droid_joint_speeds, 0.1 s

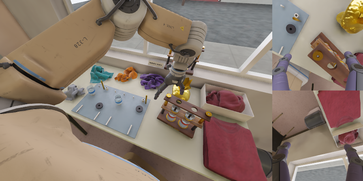R joints -25 133 37 103 -67 16 61, 460 -432 370, 40 -10 -91, 26 97 0, 126, tips 0 -74 146, 0 74 147. L joints 115 -3 -129 70 -59 35 -57, 470 107 208, 1 0 -100, 75 -67 0, 126, tips 0 74 146, 0 -73 147. Torso joints 437. Base. Head 36 48. Camera 91 44 626, 54 39 -74, 59 -81 0

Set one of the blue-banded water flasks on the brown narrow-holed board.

[0.00, 0.00, 0.00, 0.00, 0.00, 0.00, 0.00, 0.00, 0.000, 0.000, 0.000, 0.000, 0.000, 0.000, 0.03, 0.02, 0.00, 0.01, -0.01, 0.03, -0.02, 0.00, 0.000, -0.059, -0.002, 0.000, 0.061, 0.001, 0.000, 0.000, 0.000, 0.00, 0.00, 0.00]
